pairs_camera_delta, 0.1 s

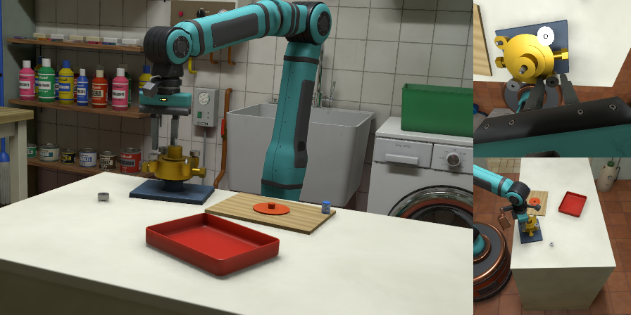R -166 -29 1296, -6 98 21, -100 -7 6, 30. Camera 351, 6 -98 -21

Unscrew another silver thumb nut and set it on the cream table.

rotation rx=-1.3 ry=+22.2 rz=+4.7
